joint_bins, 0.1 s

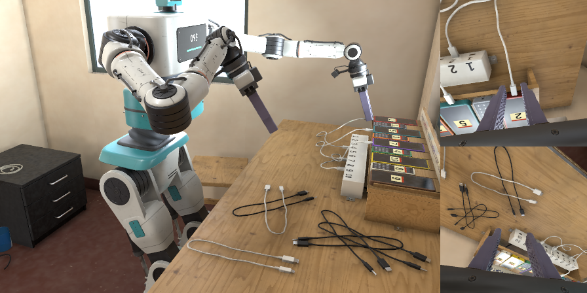R joints 70 39 -64 137 57 -101 61, 422 -104 224, 51 14 -85, -39 92 -8, 50. L joints 74 43 -66 44 73 -70 -1, 671 462 114, 34 0 -94, -1 100 0, 30. Torso joints 354. Base. Camera 663 -1071 557, -35 86 -37, 93 37 0

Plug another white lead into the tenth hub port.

128 128 128 128 128 128 128 56 128 128 128 128 128 128 128 59 128 128 128 128
